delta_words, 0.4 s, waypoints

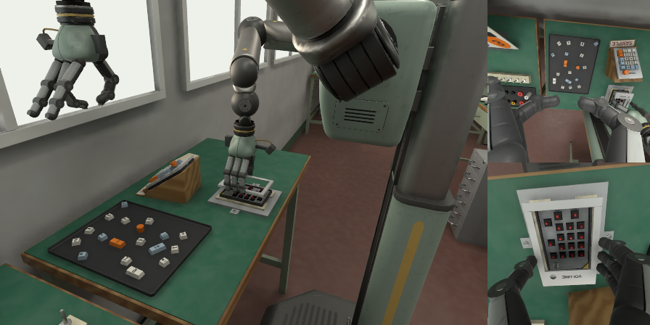R 8 415 788, 0 100 -1, -38 -1 -92, 95, tips 0 -60 144, 23 53 146, 0 53 146, -23 52 146. L -294 147 575, 0 100 0, 38 0 93, 25, tips 0 22 129, 23 -101 131, 0 -20 130, -23 -103 129. Base. Camera 479, 1 41 91, 100 -3 0

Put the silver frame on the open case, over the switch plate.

R right 1 away 2 tipaway 0 close 15t500508501i500496500m500497500r500496500 L right 0 tipaway 0 close 1t500500499i500498498m500500500r500500500 B500500500
